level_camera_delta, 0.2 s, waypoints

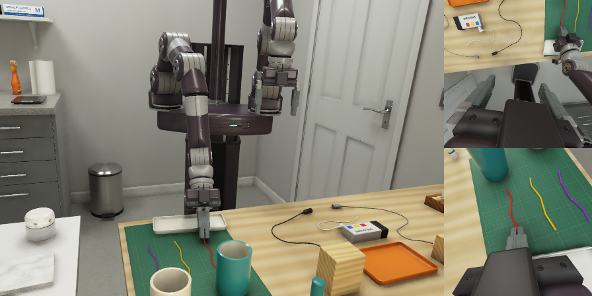R -22 501 822, 11 77 -63, -98 0 -18, 2. L 166 184 994, 0 100 0, -100 0 -3, 94. Base. Camera 1322, 2 29 96, 100 -5 0

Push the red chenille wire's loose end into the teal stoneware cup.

R499491499500500501499 L500501498500500500500 B500500500
